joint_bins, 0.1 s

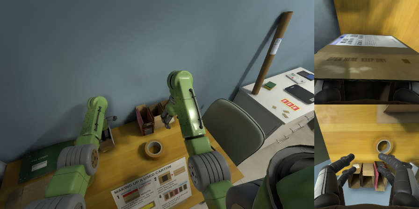R joints 1 -13 87 44 106 164 4, 503 -209 258, 0 0 -100, -17 98 0, 55, tips 19 -36 146, 18 36 146, -18 36 147, -18 -36 147. L joints -5 39 19 29 26 -109 52, 637 184 79, -5 16 -99, -98 -18 2, 106, tips 18 65 149, 18 -57 153, -18 -58 153, -18 64 151. Torso joints 739. Base. Camera 113 -20 836, 66 -17 -73, -25 -97 0

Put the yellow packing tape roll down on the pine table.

128 128 128 128 128 128 128 113 128 128 128 128 128 128 128 128 128 128 128 128 128 130 124 126 126 132 126 255 128 128 128 128 128 128 128 128 128 128 128 128 128 128 128 128
